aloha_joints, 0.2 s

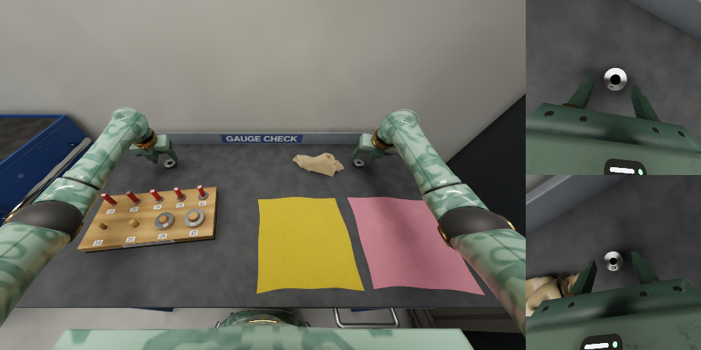R joints 54 32 -26 67 65 -98 50, 644 -392 870, 36 -7 -93, -21 -98 -1, 62. L joints 57 33 -33 66 73 -102 52, 634 376 868, 28 5 -96, 16 -99 0, 64. Torso joints 314. Base. Head 0 50. Camera 153 0 1346, 64 0 -77, 0 -100 0
[0.994, 0.584, -0.568, 1.155, 1.266, -1.788, 0.904, 0.58, 0.939, 0.563, -0.456, 1.174, 1.126, -1.714, 0.874, 0.56, 0.314, 0.000, 0.000, 0.000, -0.001, 0.871]

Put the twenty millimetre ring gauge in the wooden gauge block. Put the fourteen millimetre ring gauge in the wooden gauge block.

[0.998, 0.569, -0.574, 1.114, 1.241, -1.749, 0.874, 0.58, 0.938, 0.555, -0.462, 1.146, 1.108, -1.680, 0.852, 0.52, 0.314, 0.000, 0.000, 0.000, -0.002, 0.872]
